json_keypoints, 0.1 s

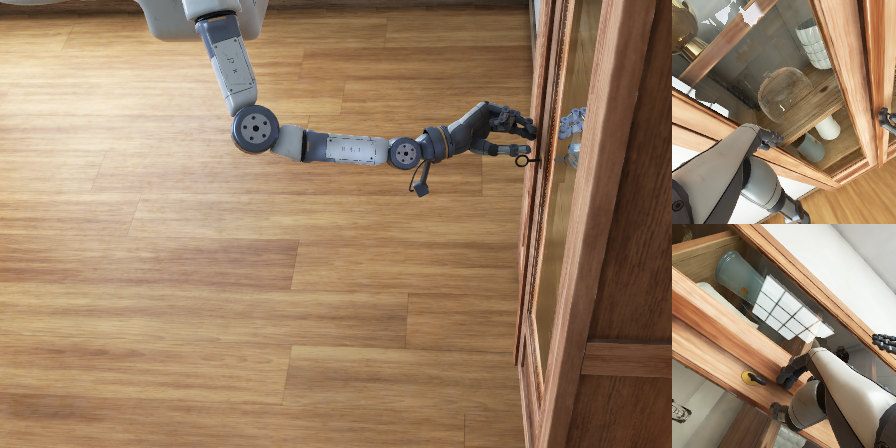R 604 -279 926, 97 -26 0, 26 97 0, 26, tips 15 26 125, 23 67 125, 6 67 125, -10 40 66, -22 39 60. L 532 -6 1142, 0 0 -100, -100 0 0, 96, tips 15 12 123, 21 -106 124, 4 -106 125, -13 -107 122, -28 -104 102. Camera 494 -1437 1999, -14 66 -74, 99 11 -10
{"right": {"points": [488.2, -247.9, 926.1, 598.0, -301.6, 925.6, 610.1, -256.8, 925.8], "thumb": [15.1, 25.9, 124.7], "index": [23.3, 67.4, 124.9], "middle": [5.9, 67.3, 125.2], "ring": [-10.0, 40.1, 66.4], "little": [-21.6, 39.4, 59.6]}, "left": {"points": [531.5, -6.1, 1262.0, 473.5, -6.1, 1142.0, 589.5, -6.0, 1142.0], "thumb": [15.0, 12.0, 123.1], "index": [21.1, -105.6, 124.2], "middle": [4.0, -106.2, 125.3], "ring": [-12.6, -106.9, 121.5], "little": [-28.2, -104.4, 102.2]}}

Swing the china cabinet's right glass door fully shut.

{"right": {"points": [497.3, -247.2, 925.7, 607.1, -300.8, 924.9, 619.2, -255.9, 925.1], "thumb": [15.2, 26.0, 124.7], "index": [23.8, 67.6, 124.7], "middle": [6.0, 67.5, 125.3], "ring": [-10.1, 40.2, 66.6], "little": [-21.4, 39.5, 59.6]}, "left": {"points": [531.5, -5.8, 1262.2, 473.5, -5.8, 1142.2, 589.5, -5.8, 1142.2]}}
